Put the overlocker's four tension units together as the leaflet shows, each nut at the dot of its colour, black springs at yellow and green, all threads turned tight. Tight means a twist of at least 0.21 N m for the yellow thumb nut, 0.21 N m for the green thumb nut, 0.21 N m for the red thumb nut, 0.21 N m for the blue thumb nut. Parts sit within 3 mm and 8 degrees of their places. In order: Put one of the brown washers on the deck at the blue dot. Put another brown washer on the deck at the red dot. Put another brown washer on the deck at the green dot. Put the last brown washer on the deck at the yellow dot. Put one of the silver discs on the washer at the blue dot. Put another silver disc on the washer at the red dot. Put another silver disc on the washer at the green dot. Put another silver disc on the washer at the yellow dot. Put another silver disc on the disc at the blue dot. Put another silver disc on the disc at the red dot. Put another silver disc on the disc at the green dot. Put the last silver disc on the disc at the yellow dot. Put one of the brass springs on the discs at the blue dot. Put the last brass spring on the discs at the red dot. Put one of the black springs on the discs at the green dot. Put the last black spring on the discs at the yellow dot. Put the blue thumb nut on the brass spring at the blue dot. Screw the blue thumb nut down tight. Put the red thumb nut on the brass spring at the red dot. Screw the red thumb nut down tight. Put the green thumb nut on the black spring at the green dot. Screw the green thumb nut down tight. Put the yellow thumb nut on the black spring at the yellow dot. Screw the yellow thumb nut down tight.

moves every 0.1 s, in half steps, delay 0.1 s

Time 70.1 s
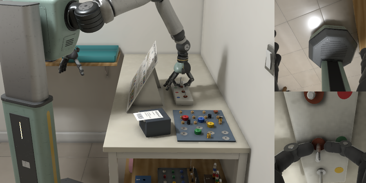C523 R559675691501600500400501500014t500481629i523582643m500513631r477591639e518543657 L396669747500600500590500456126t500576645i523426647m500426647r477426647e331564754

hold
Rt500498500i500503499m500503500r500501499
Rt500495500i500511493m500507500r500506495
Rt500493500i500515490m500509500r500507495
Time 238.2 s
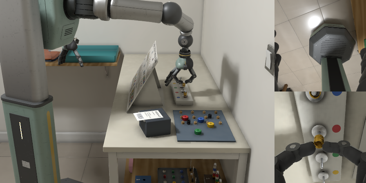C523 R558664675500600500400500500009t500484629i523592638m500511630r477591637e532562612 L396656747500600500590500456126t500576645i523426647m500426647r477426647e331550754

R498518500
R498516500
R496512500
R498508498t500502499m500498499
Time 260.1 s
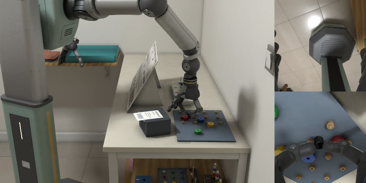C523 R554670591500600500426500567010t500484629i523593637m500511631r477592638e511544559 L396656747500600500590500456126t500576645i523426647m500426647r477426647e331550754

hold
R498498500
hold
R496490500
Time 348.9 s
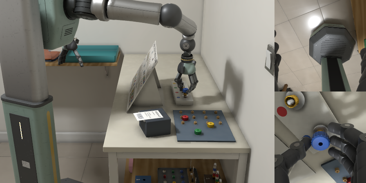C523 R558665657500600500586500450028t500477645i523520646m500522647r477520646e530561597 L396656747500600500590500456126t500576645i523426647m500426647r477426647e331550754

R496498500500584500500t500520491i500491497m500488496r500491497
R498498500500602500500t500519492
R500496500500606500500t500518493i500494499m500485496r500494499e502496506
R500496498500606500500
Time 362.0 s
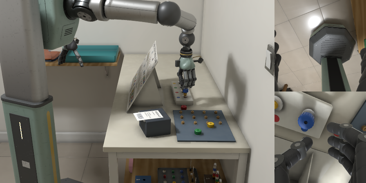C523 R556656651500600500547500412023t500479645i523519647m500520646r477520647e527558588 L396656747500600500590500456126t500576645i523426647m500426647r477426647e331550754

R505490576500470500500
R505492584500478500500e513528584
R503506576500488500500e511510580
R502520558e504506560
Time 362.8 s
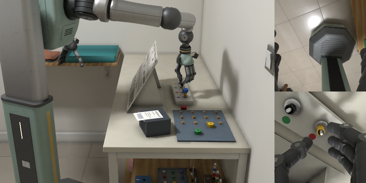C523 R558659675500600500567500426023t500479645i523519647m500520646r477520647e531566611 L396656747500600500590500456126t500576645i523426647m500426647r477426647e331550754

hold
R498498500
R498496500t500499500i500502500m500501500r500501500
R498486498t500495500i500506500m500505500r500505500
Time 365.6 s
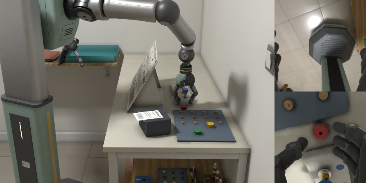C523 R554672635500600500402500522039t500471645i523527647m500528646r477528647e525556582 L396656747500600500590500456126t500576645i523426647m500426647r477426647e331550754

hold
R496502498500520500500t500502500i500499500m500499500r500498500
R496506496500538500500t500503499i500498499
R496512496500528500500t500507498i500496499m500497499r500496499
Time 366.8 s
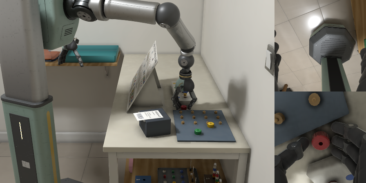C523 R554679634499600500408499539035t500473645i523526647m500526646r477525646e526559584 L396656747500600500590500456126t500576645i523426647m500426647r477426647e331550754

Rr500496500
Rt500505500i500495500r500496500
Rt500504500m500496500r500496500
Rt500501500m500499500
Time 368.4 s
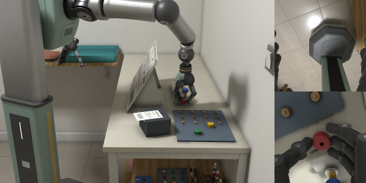C523 R554671635500600500408500539026t500479645i523517646m500523647r477518646e525555581 L396656747500600500590500456126t500576645i523426647m500426647r477426647e331550754

hold
R498488500
R498474500
R498462500
R498456500500496500500
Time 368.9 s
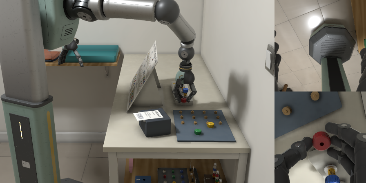C523 R554669635499600500408500539026t500479645i523516646m500523647r477517646e525554581 L396656747500600500590500456126t500576645i523426647m500426647r477426647e331550754

R498462506500482500500
R498472510500468500500
R499482512500464500500
R501484514500464500500
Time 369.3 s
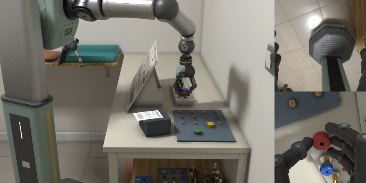C523 R554661636499600500404500527026t500479645i523516646m500523647r477517646e524552579 L396656747500600500590500456126t500576645i523426647m500426647r477426647e331550754

R501488514500464500500
R499490514500462500500
R499492514500462498500
R498492512500464498500
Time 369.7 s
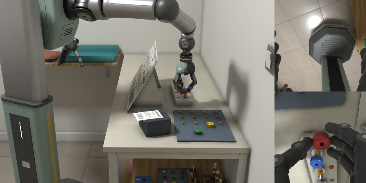C523 R554659639499600500400499503026t500479645i523516646m500523647r477517646e525553581 L396656747500600500590500456126t500576645i523426647m500426647r477426647e331550754

R499492512500464500500
R500492512500464500500
R499494512500464500500
R499494514500462500500
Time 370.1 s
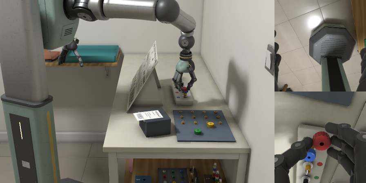C523 R555658642500600500404500472026t500479645i523516646m500523647r477517646e525554582 L396656747500600500590500456126t500576645i523426647m500426647r477426647e331550754

R499494514500462500500
R499494512500462500500
R498496510500464500500
R498496510500464500500
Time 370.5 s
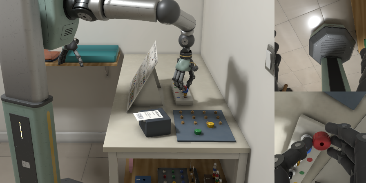C523 R555657645500600500414499449026t500479645i523516646m500523647r477517646e526556584 L396656747500600500590500456126t500576645i523426647m500426647r477426647e331550754

R498496512500464500500
R498496512502464500500
R498496510502464498500
R498496510500464498500
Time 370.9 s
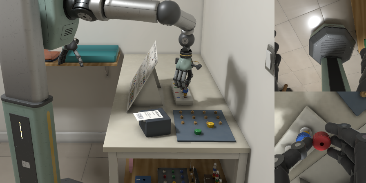C523 R555657648499600500434500425026t500479645i523516646m500523647r477517646e527557586 L396656747500600500590500456126t500576645i523426647m500426647r477426647e331550754

R499496512500464500500
R500496512500464500500
R500496510500464500500
R498496510500464500500
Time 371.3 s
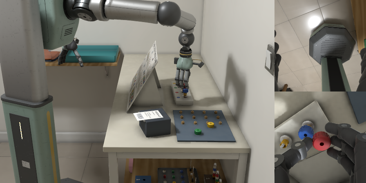C523 R556656651500600500457500410026t500479645i523516646m500523647r477517646e527558588 L396656747500600500590500456126t500576645i523426647m500426647r477426647e331550754

R497496512500462500500
R498496512500462500500
R500494512500462498500e507502516
R500494512500464498500e505502516
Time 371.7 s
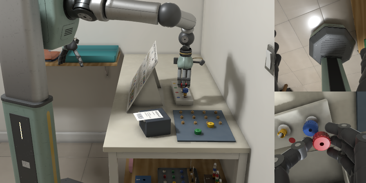C523 R556656653499600500484500401026t500479645i523516646m500523647r477517646e528560590 L396656747500600500590500456126t500576645i523426647m500426647r477426647e331550754

R499496514500464500500e505504516
R497498512500464500500
R499494514500464500500
R499496512500464500500
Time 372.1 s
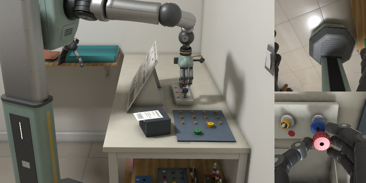C523 R556655657500600500512500401026t500479645i523516646m500523647r477517646e529560593 L396656747500600500590500456126t500576645i523426647m500426647r477426647e331550754

R499496514500462500500
R499496516500462500500
R501494516500464500500
R501494516500464500500
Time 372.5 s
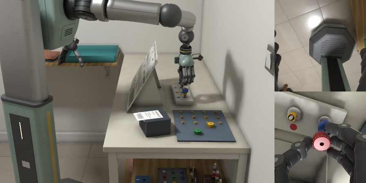C523 R557655660500600500539500408026t500479645i523516646m500523647r477517646e529561595 L396656747500600500590500456126t500576645i523426647m500426647r477426647e331550754

R499496518500464500500
R499496522500466500500
R501496532500474498500
R502498540500484498500
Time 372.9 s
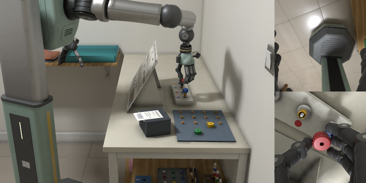C523 R557655664499600500562500422026t500480645i523516646m500523647r477517646e530562599 L396656747500600500590500456126t500576645i523426647m500426647r477426647e331550754

R502508548e504508550
R502518548500498500500e504504556
R501522532e502502540
R498522510e501504522
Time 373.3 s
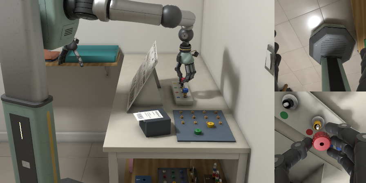C523 R558657674500600500568500427026t500480645i523516646m500523647r477517646e531564609 L396656747500600500590500456126t500576645i523426647m500426647r477426647e331550754

R498512498
hold
hold
hold
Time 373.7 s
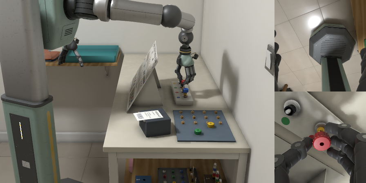C523 R559660676500600500568500427026t500480645i523516646m500523647r477517646e531564612 L396656747500600500590500456126t500576645i523426647m500426647r477426647e331550754

hold
hold
R496502498
R496508498
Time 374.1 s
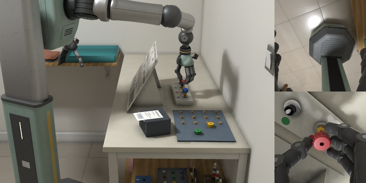C523 R559660676500600500568500427026t500480645i523516646m500523647r477517646e531564612 L396656747500600500590500456126t500576645i523426647m500426647r477426647e331550754

R496508498
R498504500
R498504500
R496504500
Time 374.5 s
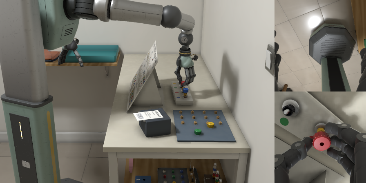C523 R558662675500600500568500427026t500480645i523516646m500523647r477517646e531565612 L396656747500600500590500456126t500576645i523426647m500426647r477426647e331550754

R496504498
R496504498
R498504498m500494498
R498500500t500502500
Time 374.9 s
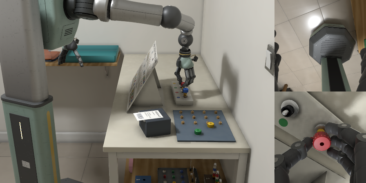C523 R558663675500600500568500427026t500480644i523516646m500523647r477517646e531565612 L396656747500600500590500456126t500576645i523426647m500426647r477426647e331550754

hold
hold
hold
R498498500502514500500
R498498500502532500500
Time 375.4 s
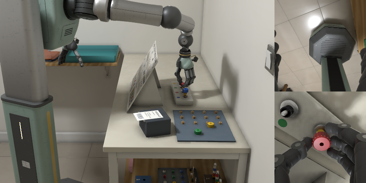C523 R558664675500600500567500426026t500479645i523516646m500523647r477517646e531566612 L396656747500600500590500456126t500576645i523426647m500426647r477426647e331550754

R498498500500566500500
R498498498500600500500
R498498498500616500500
R500498498500616500500t500503499
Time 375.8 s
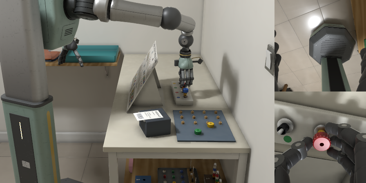C523 R559664675500600500516500401026t500480645i523516646m500523646r477517646e531567612 L396656747500600500590500456126t500576645i523426647m500426647r477426647e331550754

R500498498500620500500t500504499m500494499r500499500
R498498498500616500500t500505498i500499499m500493498
R498496498500616500500t500506498i500498499r500498499
R498498498500620500500t500506498m500492498
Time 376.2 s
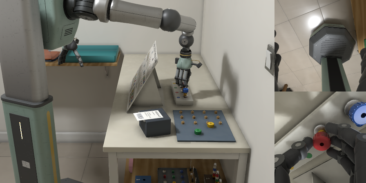C523 R559664675500600500435500424025t500480645i523516646m500523646r477517646e531568611 L396656747500600500590500456126t500576645i523426647m500426647r477426647e331550754

R498498498500618500500t500507498
R496496498500618500500i500499500m500491498r500499500e500502504
R496496498500618500500
R496496498500618500500r500499500
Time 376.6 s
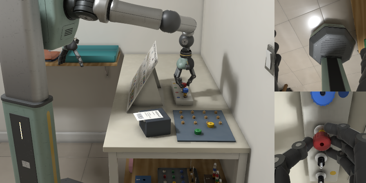C523 R559664674500600500400500502025t500481645i523514645m500523647r477515645e530570611 L396656747500600500590500456126t500576645i523426647m500426647r477426647e331550754

R496496498500618500500i500499500
R496496500500618498500
R496496500500618498500
R496496500502618500500
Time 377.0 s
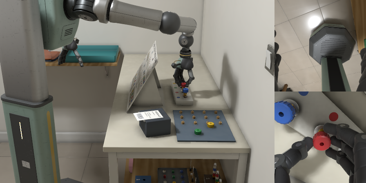C523 R558664674500600500439500579024t500480645i523514645m500523647r477515645e530571610 L396656747500600500590500456126t500576645i523426647m500426647r477426647e331550754

R496498500502618500500e502494506
R496496500500618500500
R498496502500616500500
R498498502500620500500e500502508
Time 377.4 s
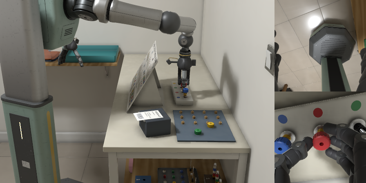C523 R558664674500600500522500598024t500480645i523513645m500522647r477515645e530571610 L396656747500600500590500456126t500576645i523426647m500426647r477426647e331550754

R498496502500618500500
R498496502500618498500
R498496502500618498500
R498496502500612500500
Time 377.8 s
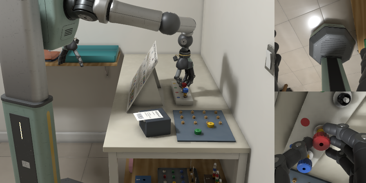C523 R558664675500600500589500546024t500480645i523513645m500522647r477515645e530572611 L396656747500600500590500456126t500576645i523426647m500426647r477426647e331550754

R500496500500592500500
R500496500500566500500t500505498m500494498
R500496498500532498500t500502500m500498500
R500496496502504498500t500499500m500501500
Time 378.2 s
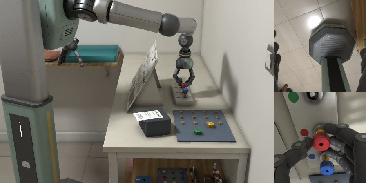C523 R558664675499600500599501487025t500480645i523513645m500522647r477515645e530573611 L396656747500600500590500456126t500576645i523426647m500426647r477426647e331550754

R500496496502476500500i500501500r500501500e502492502
R500498498500452500500i500502500m500501500r500502500
R500498498498420500500t500500499m500502500
R498498496498396500500t500498499i500504500m500504500r500504500
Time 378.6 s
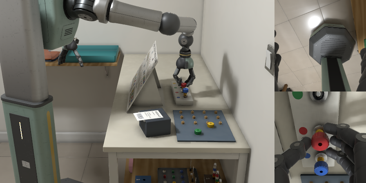C523 R558664675500600500599500512028t500477646i523514645m500523647r477516645e530572611 L396656747500600500590500456126t500576645i523426647m500426647r477426647e331550754

R500498496500386500500t500494499i500510501m500507500r500508501
R498498496500384500500t500494499i500510501m500505500r500509501
R496498498500382500500i500508501m500502500
R496498500500382500500t500498500m500499500
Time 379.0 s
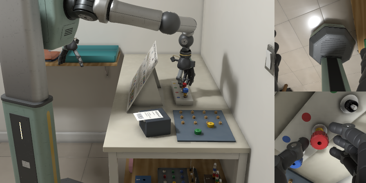C523 R559664675500600500556500583039t500472645i523523646m500529647r477523646e530571611 L396656747500600500590501456126t500576645i523426647m500426647r477426647e331550754

R498498500500384500500t500501500m500498499r500502500e502488508
R496498500500382500500t500501500
R496496498500382500500i500501500m500498500
R496498498500382500500
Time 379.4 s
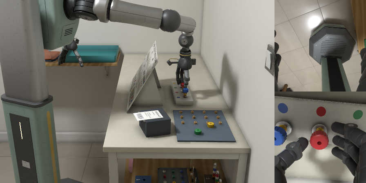C523 R558664675500600500473500596038t500471645i523525647m500527646r477526646e530569611 L396656747500600500590500456126t500576645i523426647m500426647r477426647e331550754

R498498498500384500500
R498496498500384500500
R496498498500382500500
R496498500500384500500
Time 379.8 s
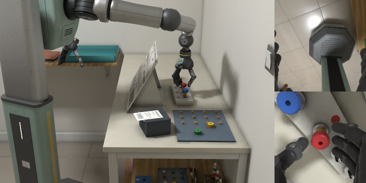C523 R559664675500600500409500541037t500471645i523526647m500526647r477526646e531568611 L396656747500600500590500456126t500576645i523426647m500426647r477426647e331550754

R496498500500384500500
R496496500502382500500
R498498498502382500500e502488504
R498498498500382500500
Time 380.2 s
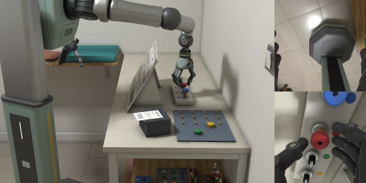C523 R558664675499600500410500457037t500471645i523526647m500526647r477526646e531567611 L396656747500600500590500456126t500576645i523426647m500426647r477426647e331550754

R498496498500382498500
R498498498500382498500
R498498498500384500500
R496498498500382500500t500501500i500498500m500498500r500499500
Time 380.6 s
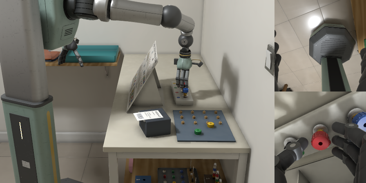C523 R559664675500600500476500403037t500471645i523526647m500526647r477526646e531565611 L396656747500600500590500456126t500576645i523426647m500426647r477426647e331550754

R498496500500384500500i500499500m500499500
R498498498500384500500t500505499i500498499m500497499r500498499
R498498498500382500500t500502500i500499500m500499500r500499500e500490506
R498498498500390500500t500502500i500498500m500498500r500499500
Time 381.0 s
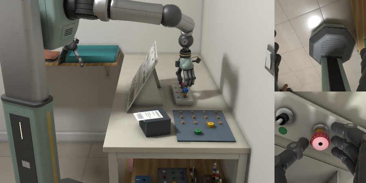C523 R559664675500600500559500419033t500473644i523525646m500524646r477525646e531564612 L396656747500600500590500456126t500576645i523426647m500426647r477426647e331550754

R498496500500430500500t500500501i500500501r500500501
R496498500500472500500t500503500i500497500m500496500r500497500
Rt500504500i500495500m500495500r500496500
Rt500505500m500495500r500495500
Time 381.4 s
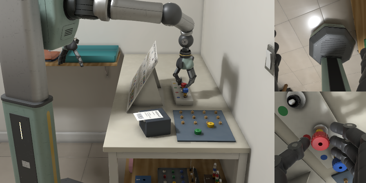C523 R559664675500600500587500451031t500474645i523524647m500523647r477524647e532562613 L396656747500600500590500456126t500576645i523426647m500426647r477426647e331550754

Rt500504500i500495500m500501500r500495500
Rt500501500i500501500m500499500r500501500
R496496498500508500500t500503499i500499500m500497499r500500499
R496498500500548500500t500506498i500498499m500494498r500499499
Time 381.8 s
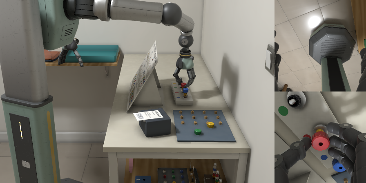C523 R559664675500600500587500450027t500477645i523519647m500522647r477520646e532562613 L396656747500600500590500456126t500576645i523426647m500426647r477426647e331550754

R496500500500592500500t500507497m500493498r500497499
R498498500500614500500
R498498500500618498500t500506498i500498499m500492498r500497500
R498498500500618498500
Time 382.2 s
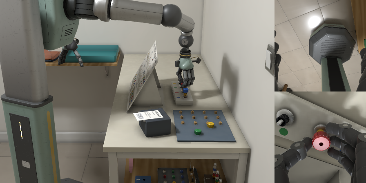C523 R559664675500600500537500407025t500479644i523517646m500522647r477518645e531564612 L396656747500600500590500456126t500576645i523426647m500426647r477426647e331550754

R498496498500618500500r500499500
R498496498500618500500i500499500e500502508
R498498498500618500500
R498496498500616500500
